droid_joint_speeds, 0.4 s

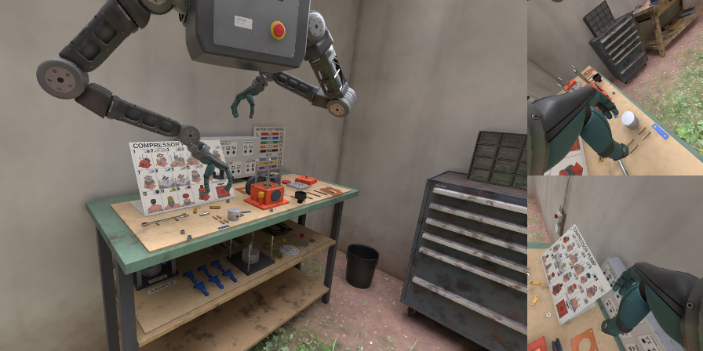R joints 0 47 -18 139 51 -75 -1, 365 -157 404, -1 0 -100, 65 76 0, 60, tips 15 9 124, 21 84 126, 4 85 125, -12 85 122. L joints 14 48 -93 118 14 -33 -1, 99 43 138, -1 0 -100, -3 100 0, 59, tips 15 -10 124, 24 -84 125, 6 -84 125, -10 -40 66. Torso joints 699. Base. Camera -789 326 425, 86 -46 -24, -45 -89 6

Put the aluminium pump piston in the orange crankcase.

[0.01, -0.01, -0.01, 0.00, 0.00, 0.00, 0.00, 0.38, 0.000, 0.000, 0.000, 0.000, 0.000, 0.000, 0.000, 0.000, 0.000, 0.000, 0.000, 0.000, -0.71, -0.54, 0.55, -0.50, -0.90, -0.08, 0.75, 0.37, 0.000, 0.000, 0.000, 0.000, 0.000, 0.000, 0.000, 0.000, 0.000, 0.000, 0.000, 0.000, 0.000, 0.000, 0.000, 0.000]
